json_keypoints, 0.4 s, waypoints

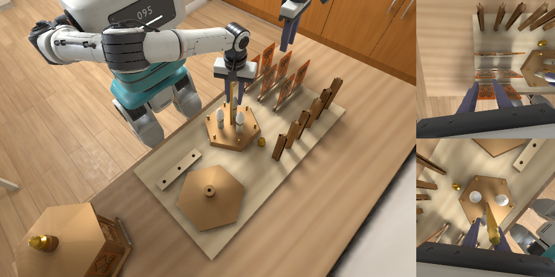R 371 137 123, 0 0 -100, -85 -52 0, 31. L 373 405 211, 0 0 -100, 18 -98 0, 40. Base. Camera 763 -265 781, -43 29 -85, 66 75 -8
{"right": {"points": [371.4, 137.3, 243.0, 392.8, 150.4, 122.9, 349.5, 124.0, 123.0]}, "left": {"points": [373.9, 404.9, 331.3, 378.8, 375.3, 211.3, 368.1, 434.5, 211.3]}, "base": [0.0, 0.0, 0.000]}

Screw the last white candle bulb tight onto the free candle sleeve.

{"right": {"points": [372.9, 137.7, 243.0, 395.7, 141.8, 122.9, 349.5, 133.9, 123.0]}, "left": {"points": [373.8, 405.1, 331.1, 378.8, 375.5, 211.1, 368.0, 434.7, 211.1]}, "base": [-0.2, 0.0, 0.000]}
